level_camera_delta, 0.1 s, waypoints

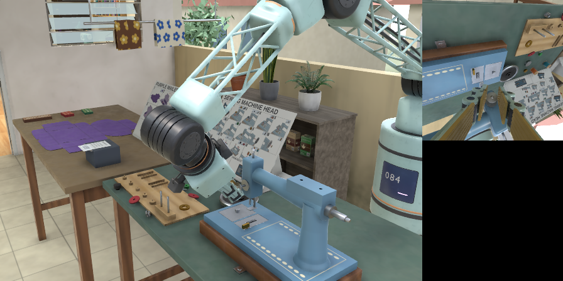R 48 428 886, 35 64 68, -49 -50 72, 26. Base. Camera 610, 0 32 95, 100 1 0

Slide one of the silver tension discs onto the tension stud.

R515500509500500500495 B500500500
